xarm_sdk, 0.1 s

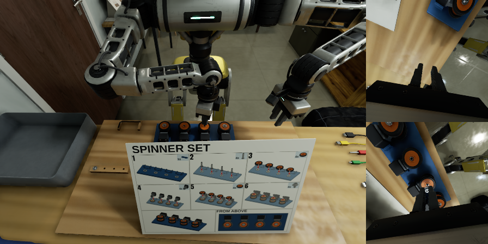R 304 19 103, 0 0 -100, -96 27 0, 9. L 312 269 121, -1 -1 -100, -97 -24 1, 22. Base. Camera 701 -24 593, -62 -6 -78, -5 100 -4
right.set_servo_cartesian([303.8, 19.4, 103.1, 179.9, 0.2, -105.5])
right.set_gripper_position(68)
left.set_servo_cartesian([312.4, 269.0, 120.9, 179.4, -0.4, -76.4])
left.set_gripper_position(170)
base.move(0.0, 0.0, 0.0)

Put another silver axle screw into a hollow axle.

right.set_servo_cartesian([303.8, 19.4, 101.1, 179.9, 0.2, -105.6])
right.set_gripper_position(0)
